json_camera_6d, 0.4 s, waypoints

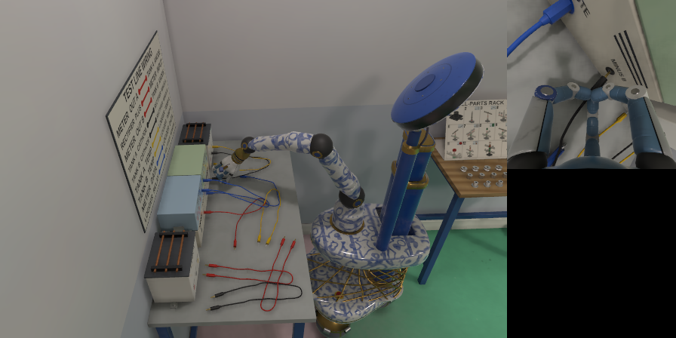R -164 45 1705, -58 59 55, -32 -80 51, 0, tips 0 -9 133, 6 3 130, -7 6 133. Base. Camera 1134, -3 -78 -63
{"arm": {"position": [-0.164, 0.045, 1.705], "rotation": [-0.745, -0.121, -0.656, -0.321, -0.797, 0.512], "gripper": 0.000, "thumb": [0.000, -0.009, 0.133], "index": [0.006, 0.003, 0.130], "middle": [-0.007, 0.006, 0.133]}, "base": [0.000, 0.000, 0.000]}

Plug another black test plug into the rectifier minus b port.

{"arm": {"position": [-0.169, 0.046, 1.705], "rotation": [-0.744, -0.122, -0.656, -0.320, -0.797, 0.512], "gripper": 0.000, "thumb": [0.000, 0.002, 0.125], "index": [-0.004, -0.002, 0.121], "middle": [0.008, -0.004, 0.120]}, "base": [0.000, 0.000, 0.000]}
